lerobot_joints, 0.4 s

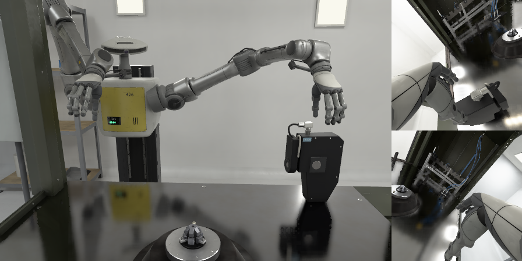R joints 155 33 -132 125 65 -46 131, 592 44 326, 34 0 -94, 94 0 34, 104, tips 9 -10 133, 25 112 135, 7 113 135, -11 113 131. L joints -30 118 26 63 124 -60 -13, 511 788 307, 0 0 -100, -98 -17 0, 82, tips 11 -2 134, 25 -100 136, 6 -100 135, -11 -101 131. Torso joints 610. Camera 1444 426 516, -96 -5 -27, -5 100 -1
{"right_j1.pos": 154.7, "right_j2.pos": 33.2, "right_j3.pos": -131.6, "right_j4.pos": 125.0, "right_j5.pos": 65.0, "right_j6.pos": -46.0, "right_j7.pos": 131.2, "right_grip.pos": 100, "right_thumb_x.pos": 8.8, "right_thumb_y.pos": -10.0, "right_thumb_z.pos": 133.1, "right_index_x.pos": 24.9, "right_index_y.pos": 112.3, "right_index_z.pos": 134.9, "right_middle_x.pos": 6.5, "right_middle_y.pos": 112.7, "right_middle_z.pos": 135.3, "right_ring_x.pos": -11.4, "right_ring_y.pos": 113.1, "right_ring_z.pos": 131.3, "left_j1.pos": -29.6, "left_j2.pos": 117.8, "left_j3.pos": 26.0, "left_j4.pos": 62.9, "left_j5.pos": 123.6, "left_j6.pos": -60.4, "left_j7.pos": -12.7, "left_grip.pos": 79, "left_thumb_x.pos": 10.7, "left_thumb_y.pos": -2.1, "left_thumb_z.pos": 133.8, "left_index_x.pos": 24.8, "left_index_y.pos": -100.1, "left_index_z.pos": 135.5, "left_middle_x.pos": 6.4, "left_middle_y.pos": -99.6, "left_middle_z.pos": 135.2, "left_ring_x.pos": -11.2, "left_ring_y.pos": -100.6, "left_ring_z.pos": 131.2, "t1.pos": 610.4}

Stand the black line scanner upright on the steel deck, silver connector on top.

{"right_j1.pos": 154.7, "right_j2.pos": 33.4, "right_j3.pos": -131.7, "right_j4.pos": 125.1, "right_j5.pos": 64.8, "right_j6.pos": -46.1, "right_j7.pos": 131.2, "right_grip.pos": 100, "right_thumb_x.pos": 8.8, "right_thumb_y.pos": -9.9, "right_thumb_z.pos": 133.1, "right_index_x.pos": 24.9, "right_index_y.pos": 112.2, "right_index_z.pos": 134.9, "right_middle_x.pos": 6.5, "right_middle_y.pos": 112.7, "right_middle_z.pos": 135.4, "right_ring_x.pos": -11.4, "right_ring_y.pos": 113.0, "right_ring_z.pos": 131.4, "left_j1.pos": -27.3, "left_j2.pos": 116.7, "left_j3.pos": 25.6, "left_j4.pos": 64.4, "left_j5.pos": 121.3, "left_j6.pos": -61.1, "left_j7.pos": -11.3, "left_grip.pos": 79, "left_thumb_x.pos": 10.5, "left_thumb_y.pos": -2.0, "left_thumb_z.pos": 133.7, "left_index_x.pos": 24.7, "left_index_y.pos": -99.6, "left_index_z.pos": 134.9, "left_middle_x.pos": 6.4, "left_middle_y.pos": -99.7, "left_middle_z.pos": 135.3, "left_ring_x.pos": -11.3, "left_ring_y.pos": -101.0, "left_ring_z.pos": 131.2, "t1.pos": 610.4}
